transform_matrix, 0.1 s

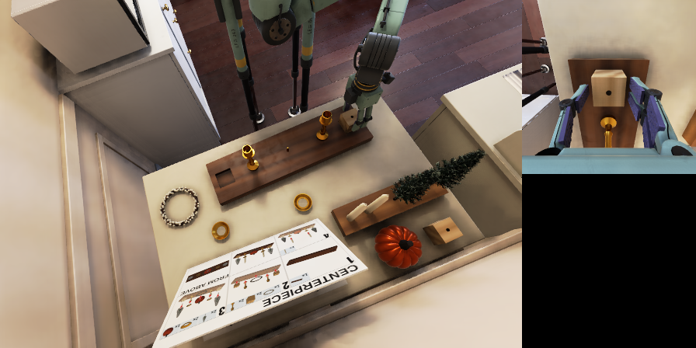R 511 204 78, 0 1 -100, 96 28 0, 66. Base. Camera 932 -61 754, -37 -6 -93, 12 99 -12
matrix: -0.277 0.961 -0.004 0.511 0.961 0.277 0.007 0.204 0.008 -0.002 -1.000 0.078; gripper: 0.066
base: 0.000 0.000 0.000

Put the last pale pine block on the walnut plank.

matrix: -0.277 0.961 -0.005 0.511 0.961 0.277 0.008 0.204 0.009 -0.002 -1.000 0.126
